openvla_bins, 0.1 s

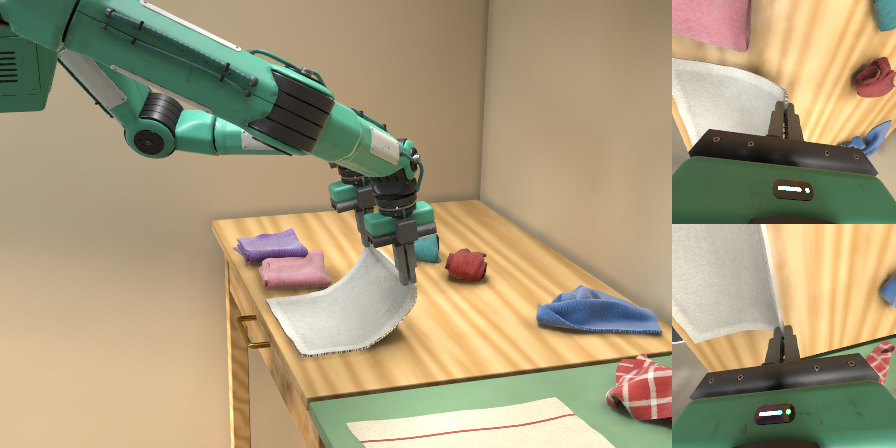R 123 90 1689, 16 93 32, 95 -23 20, 3. L 63 29 1886, 17 93 33, 95 -25 20, 3. Base. Camera 846, 0 -95 -30

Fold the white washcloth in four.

127 128 128 128 128 128 10 128 128 128 128 128 128 9 128 128 128
